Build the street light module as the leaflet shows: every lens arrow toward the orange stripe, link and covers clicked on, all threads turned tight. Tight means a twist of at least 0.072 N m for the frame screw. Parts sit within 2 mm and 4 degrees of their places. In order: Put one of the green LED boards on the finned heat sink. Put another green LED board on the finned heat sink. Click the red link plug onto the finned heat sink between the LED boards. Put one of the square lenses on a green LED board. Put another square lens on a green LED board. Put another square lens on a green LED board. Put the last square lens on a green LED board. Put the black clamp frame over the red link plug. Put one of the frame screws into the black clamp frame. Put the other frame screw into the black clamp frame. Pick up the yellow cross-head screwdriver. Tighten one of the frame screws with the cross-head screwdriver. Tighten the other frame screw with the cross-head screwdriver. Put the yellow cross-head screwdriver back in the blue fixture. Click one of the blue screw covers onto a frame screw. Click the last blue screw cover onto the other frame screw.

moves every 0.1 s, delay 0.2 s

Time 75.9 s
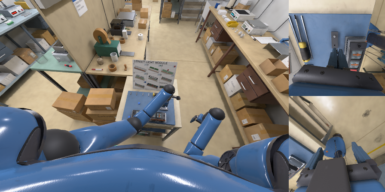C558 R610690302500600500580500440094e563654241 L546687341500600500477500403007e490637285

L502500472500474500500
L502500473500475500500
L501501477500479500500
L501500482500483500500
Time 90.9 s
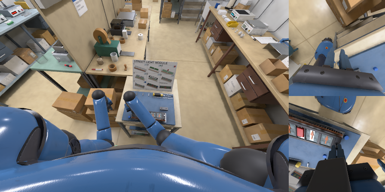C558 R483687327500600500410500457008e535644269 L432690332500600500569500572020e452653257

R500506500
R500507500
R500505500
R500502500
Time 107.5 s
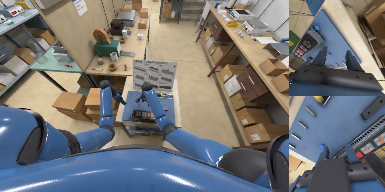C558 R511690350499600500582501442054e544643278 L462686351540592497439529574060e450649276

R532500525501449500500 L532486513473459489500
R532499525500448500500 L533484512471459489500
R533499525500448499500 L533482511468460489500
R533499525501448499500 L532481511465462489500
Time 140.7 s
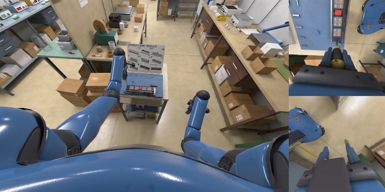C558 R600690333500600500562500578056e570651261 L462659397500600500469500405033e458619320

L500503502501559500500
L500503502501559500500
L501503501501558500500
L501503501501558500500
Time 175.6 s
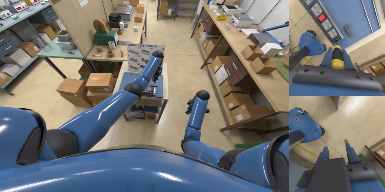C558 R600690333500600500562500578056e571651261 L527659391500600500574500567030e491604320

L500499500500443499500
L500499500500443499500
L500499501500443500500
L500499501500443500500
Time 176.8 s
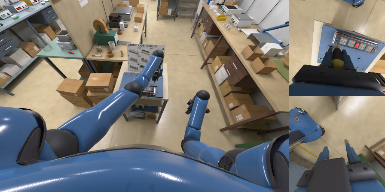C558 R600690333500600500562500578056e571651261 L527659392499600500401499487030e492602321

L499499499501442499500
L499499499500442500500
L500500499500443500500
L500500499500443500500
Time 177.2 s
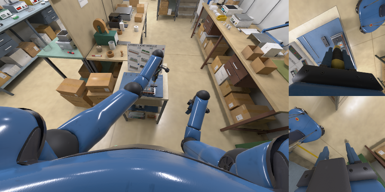C558 R600690333500600500562500578056e571651261 L527659392500600500447500415030e491603320

L500500499500443499500
L500499499500443499500
L500500499500447500500
L500503499500467500500
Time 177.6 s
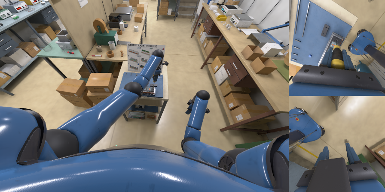C558 R600690333500600500562500578056e571651261 L527659392500600500532500405030e491603320

L500506499500492500500
L499505500500522500500
L499503501501546500500
L500503501500556501500
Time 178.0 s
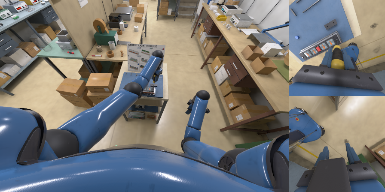C558 R600690333500600500562500578056e571651261 L527660391500600500573500432030e491603320

L500503501500558501500
L500503501500559500500
L500503501500559500500
L500503501500558500500
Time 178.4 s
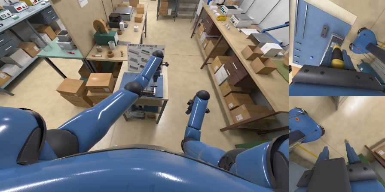C558 R600690333500600500562500578056e571651261 L527660392499600500505500400030e491603321

L500503501501558500500
L500503501501558500500
L501503501500559501500
L501503501500559501500
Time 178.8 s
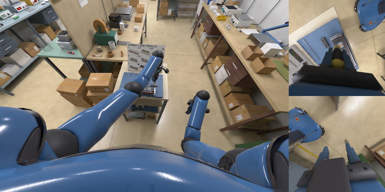C558 R600690333500600500562500578056e571651261 L527660392500600500426500433030e491603321

L500503501500558500500
L500503500500558500500
L500503500501558500500
L500503500501559500500
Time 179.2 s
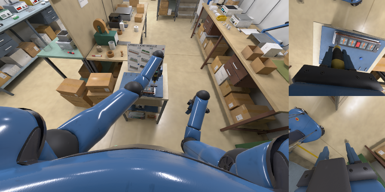C558 R600690333500600500562500578056e571651261 L527660392499600500401499515030e491602321

L500503500500559500500
L500503500500558500500
L500504500500558500500
L500504500501559500500
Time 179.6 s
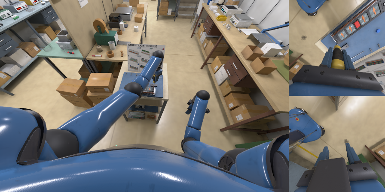C558 R600690333500600500562500578056e571651261 L528660392500600500449500586030e491603321

L500504499501559500500
L500504500500558500500
L500504500500554500500
L500504500500534500500
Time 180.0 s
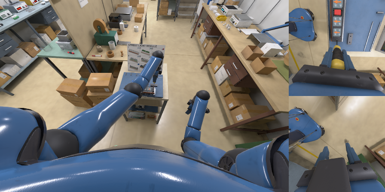C558 R600690333500600500562500578056e571651261 L528660392500600501534499594030e491604320

hold
hold
hold
L500500500500501500500
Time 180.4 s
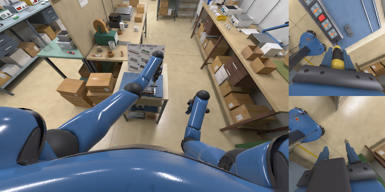C558 R600690333500600500562500578056e571651261 L528660392500600500576500565030e491604320

L500496500500497500500
L500496500500476500500
L500497500500454500500
L501498500500445500500
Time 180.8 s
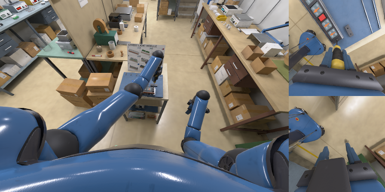C558 R600690333500600500562500578056e571651261 L527659391500600500571500571030e491604320

L501498500501443500500
L500499500501443500500
L500500500500443499500
L500500501500443499500
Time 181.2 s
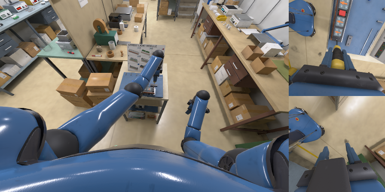C558 R600690333500600500562500578056e571651261 L528659391500600501495499600030e491604320

L499500501500443500500
L499499501500443500500
L500499500500442500500
L499499500500442499500
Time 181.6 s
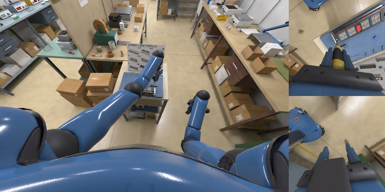C558 R600690333500600500562500578056e571651261 L528659392499600501420499560030e491603320

L499499500500443499500
L499500500500443500500
L499499500500443500500
L499499499501443500500
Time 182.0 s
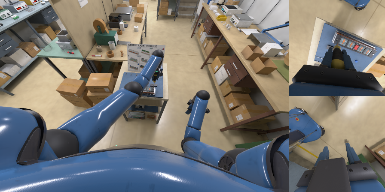C558 R600690333500600500562500578056e571651261 L527659392500600500403500476030e491602321

L499499499500443500500
L500500499500443499500
L499499499501442499500
L499499499500442500500
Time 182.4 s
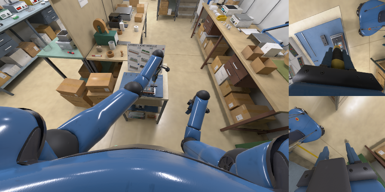C558 R600690333500600500562500578056e571651261 L527659392499600500457500410030e491602321

L500500499500443500500
L500499499500443500500
L500501499500447500500
L500503500500467500500
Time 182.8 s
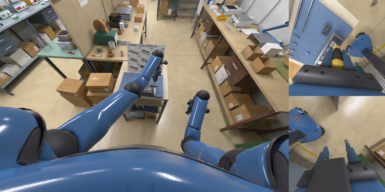C558 R600690333500600500562500578056e571651261 L527659392500600500542500409030e491603320

L500506499500493500500
L499505500501523500500
L499504501501546500500
L500504501500556501500
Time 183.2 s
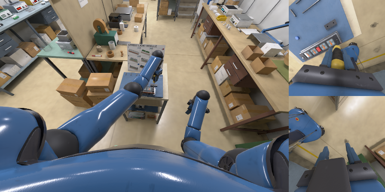C558 R600690333500600500562500578056e571651261 L527660392500600500569500428030e491603321

L500504502500558501500
L500504502500558501500
L499504501500558500500
L499504501501558500500
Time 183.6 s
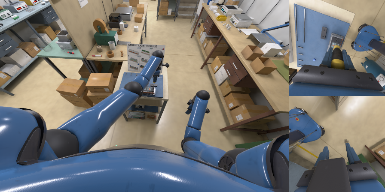C558 R600690333500600500562500578056e571651261 L527660392500600500493500400030e491603321

L500504501501558500500
L500504501500558501500
L501504501500559501500
L500504501500559501500
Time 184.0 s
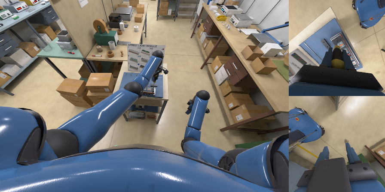C558 R600690333500600500562500578056e571651261 L527660392500600500419500442030e491603321

L500504501501558500500
L500504501501558500500
L500504501501558500500
L500504500501558500500
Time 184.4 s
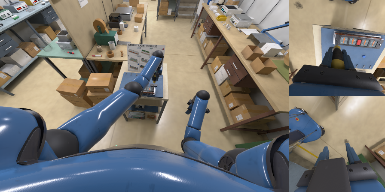C558 R600690333500600500562500578056e571651261 L527660392500600500403500526030e491603321

L501504500501558501500
L501504500500559501500
L500504500500559500500
L499504500500558500500
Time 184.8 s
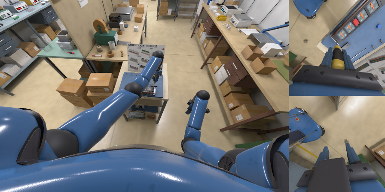C558 R600690333500600500562500578056e571651261 L528660392500600501458499591030e492603321

L499504500500558500500
L499504500500559500500
L500504500501554500500
L500504500501534500500
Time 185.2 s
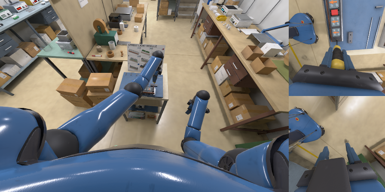C558 R600690333500600500562500578056e571651261 L528660392500600500544500590030e491603321

hold
hold
L500504501500501500500
hold
